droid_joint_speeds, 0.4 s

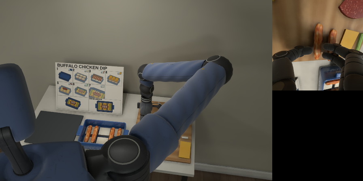R joints 87 58 -118 94 -65 5 -30, 658 -492 32, -17 7 -98, -89 42 18, 29, tips 0 -26 158, 15 25 160, -15 25 160. Torso joints 887. Camera -334 -163 1332, 69 -19 -70, -28 -96 -2

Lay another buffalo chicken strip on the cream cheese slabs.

[-0.03, -0.01, 0.00, -0.01, 0.04, -0.02, -0.01, 0.87, 0.000, 0.004, 0.000, 0.000, -0.002, 0.000, 0.000, -0.001, 0.000, 0.000]
